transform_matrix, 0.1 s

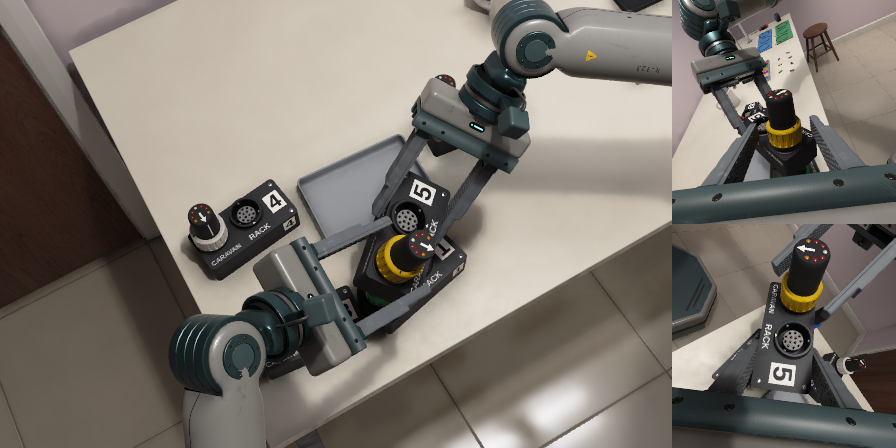R 479 -418 192, 29 62 -73, 92 3 40, 70. L 467 -340 246, -42 -75 -51, -74 61 -28, 76. Camera 361 -11 1095, 20 -37 -91, -93 -36 -6
right matrix: -0.265 0.918 0.295 0.479 0.788 0.030 0.616 -0.418 0.556 0.396 -0.731 0.192; gripper: 0.070
left matrix: -0.525 -0.742 -0.418 0.467 -0.261 0.608 -0.750 -0.340 0.810 -0.284 -0.513 0.246; gripper: 0.076

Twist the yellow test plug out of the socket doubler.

right matrix: -0.265 0.918 0.295 0.479 0.785 0.027 0.619 -0.418 0.560 0.396 -0.728 0.193; gripper: 0.060
left matrix: -0.526 -0.742 -0.416 0.464 -0.262 0.606 -0.751 -0.346 0.809 -0.286 -0.513 0.242
